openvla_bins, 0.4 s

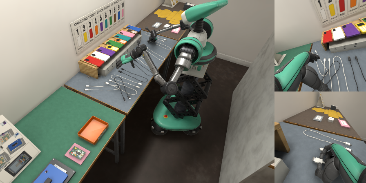R 138 -570 1982, -41 44 80, 57 -56 60, 4, tips 18 33 106, 20 59 108, 6 44 70, -10 40 62, -21 40 56. L -86 -193 1315, -5 56 83, 100 8 1, 96, tips 15 12 123, 21 -106 124, 4 -106 125, -13 -107 122, -28 -104 102. Base. Camera 1014, 6 -70 -72

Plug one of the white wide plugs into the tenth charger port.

110 122 94 129 121 121 0 127 120 132 127 134 132 128 128 125 128 129 125 127 129 127 128 128 128 128 128 128 255 128 128 128 128 128 128 128 128 128 128 128 128 128 128 128 128 128 128
